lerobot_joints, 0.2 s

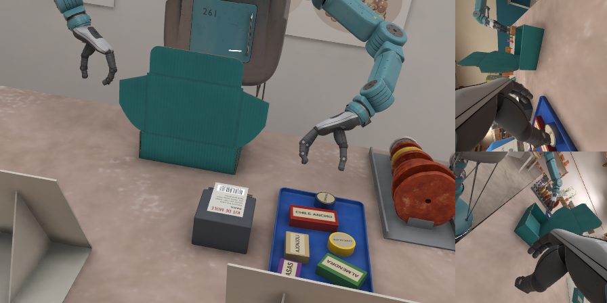R joints 29 72 -26 115 94 -61 -55, 427 -302 142, 20 -5 -98, 21 98 0, 54, tips 15 12 124, 21 81 125, 4 81 125. L joints 50 60 -53 79 116 -40 -114, 585 343 84, 65 -2 -76, -3 100 -5, 78, tips 15 0 124, 21 -93 126, 4 -93 125. Torso joints 296. Base. Camera 1772 187 747, -87 -6 -50, -14 98 12
{"right_j1.pos": 28.6, "right_j2.pos": 71.7, "right_j3.pos": -25.6, "right_j4.pos": 115.4, "right_j5.pos": 94.2, "right_j6.pos": -61.4, "right_j7.pos": -54.6, "right_grip.pos": 57, "right_thumb_x.pos": 15.1, "right_thumb_y.pos": 12.0, "right_thumb_z.pos": 124.2, "right_index_x.pos": 20.9, "right_index_y.pos": 81.3, "right_index_z.pos": 125.5, "right_middle_x.pos": 4.4, "right_middle_y.pos": 81.3, "right_middle_z.pos": 125.3, "left_j1.pos": 49.7, "left_j2.pos": 59.7, "left_j3.pos": -53.5, "left_j4.pos": 79.0, "left_j5.pos": 116.0, "left_j6.pos": -40.2, "left_j7.pos": -113.8, "left_grip.pos": 81, "left_thumb_x.pos": 14.8, "left_thumb_y.pos": -0.3, "left_thumb_z.pos": 124.3, "left_index_x.pos": 21.3, "left_index_y.pos": -92.8, "left_index_z.pos": 125.6, "left_middle_x.pos": 4.3, "left_middle_y.pos": -93.0, "left_middle_z.pos": 125.2, "t1.pos": 296.3, "forward.pos": 0.0, "left.pos": 0.0, "turn_left.pos": 0.0}

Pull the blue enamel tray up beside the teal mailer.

{"right_j1.pos": 28.6, "right_j2.pos": 71.7, "right_j3.pos": -25.6, "right_j4.pos": 115.3, "right_j5.pos": 94.2, "right_j6.pos": -61.4, "right_j7.pos": -54.7, "right_grip.pos": 57, "right_thumb_x.pos": 15.3, "right_thumb_y.pos": 12.1, "right_thumb_z.pos": 124.1, "right_index_x.pos": 20.9, "right_index_y.pos": 81.5, "right_index_z.pos": 125.5, "right_middle_x.pos": 4.4, "right_middle_y.pos": 81.5, "right_middle_z.pos": 125.3, "left_j1.pos": 51.5, "left_j2.pos": 49.6, "left_j3.pos": -49.6, "left_j4.pos": 62.6, "left_j5.pos": 117.7, "left_j6.pos": -43.4, "left_j7.pos": -126.4, "left_grip.pos": 81, "left_thumb_x.pos": 14.8, "left_thumb_y.pos": -0.4, "left_thumb_z.pos": 124.4, "left_index_x.pos": 21.2, "left_index_y.pos": -93.1, "left_index_z.pos": 125.6, "left_middle_x.pos": 4.4, "left_middle_y.pos": -92.9, "left_middle_z.pos": 125.1, "t1.pos": 296.2, "forward.pos": -0.2, "left.pos": -0.2, "turn_left.pos": 0.0}
